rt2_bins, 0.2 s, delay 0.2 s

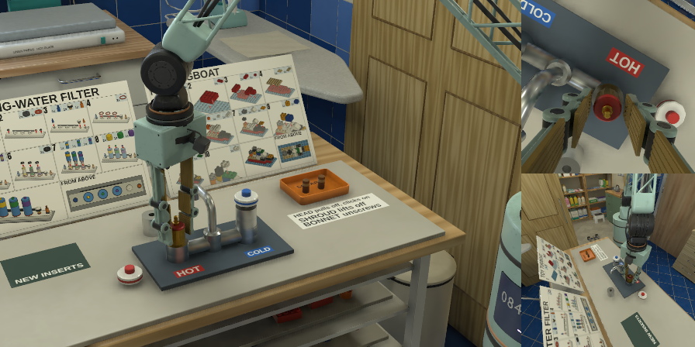R 659 -445 98, 0 0 -100, 94 35 0, 46. Camera 1171 810 886, -44 -78 -44, -87 49 1

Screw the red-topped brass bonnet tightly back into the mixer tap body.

0 128 128 128 128 128 128 255
